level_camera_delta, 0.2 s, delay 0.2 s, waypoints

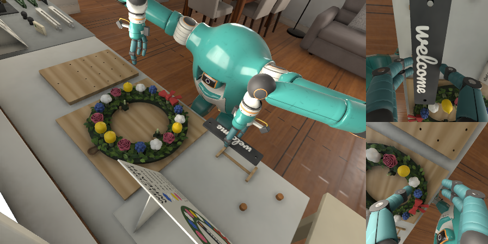R -114 470 766, 1 100 0, 21 0 98, 60, tips 0 -39 145, 12 38 146, -12 38 146. L 267 536 431, 1 100 0, -67 1 -74, 49, tips 0 33 145, 12 -34 147, -12 -34 147. Base. Camera 1413, 12 74 67, 99 -16 0

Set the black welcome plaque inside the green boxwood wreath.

R431489559500501502500t500501500i500500500m500500500 L411492544500501500485t500468488i500524493m500524493 B499500500
